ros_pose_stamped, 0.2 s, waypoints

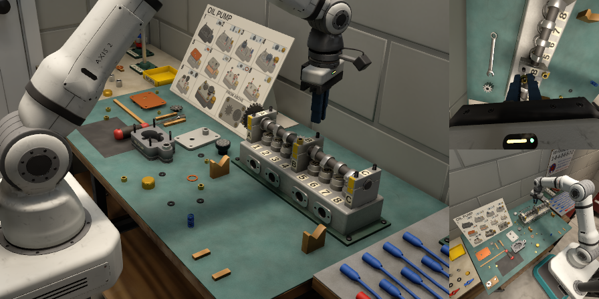R 662 -66 187, 0 0 -100, -93 -36 0, 12. Base. Camera -135 -857 709, 50 72 -48, 83 -56 1
pose: {position: {x: 0.6620, y: -0.0658, z: 0.1871}, orientation: {x: 0.825, y: -0.566, z: 0.001, w: 0.001}}
gripper: {position: 0.0123}
base: {forward: 0.0000, left: 0.0000, turn_left: 0.000}

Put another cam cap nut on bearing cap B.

pose: {position: {x: 0.6620, y: -0.0658, z: 0.1851}, orientation: {x: 0.824, y: -0.567, z: 0.001, w: 0.001}}
gripper: {position: 0.0068}
base: {forward: 0.0008, left: 0.0000, turn_left: 0.000}
